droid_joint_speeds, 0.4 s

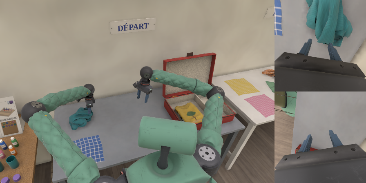R joints 91 46 -74 114 -75 99 -50, 672 -147 311, -9 14 -99, 87 50 0, 58. L joints 109 32 -125 85 -77 73 -44, 895 234 111, 0 14 -99, 100 0 0, 55. Torso joints 621. Base. Camera -285 238 1192, 74 -27 -62, -33 -94 1

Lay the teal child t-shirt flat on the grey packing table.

[0.00, 0.00, 0.00, 0.00, 0.00, 0.00, 0.00, 0.47, -0.11, -0.01, -0.01, -0.05, -0.06, -0.08, 0.00, 0.50, 0.000, 0.000, 0.000, 0.000]
